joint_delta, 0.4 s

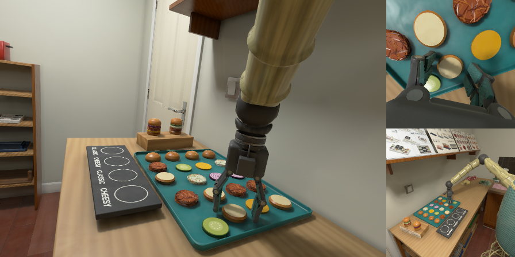R joints 123 36 36 102 -67 -55 1, 754 -250 29, 0 0 -100, 70 -71 0, 73. Torso joints 672. Base. Camera 415 -539 285, 54 81 -21, 84 -53 14

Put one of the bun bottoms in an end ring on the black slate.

R497499497500498505502500 B500500500
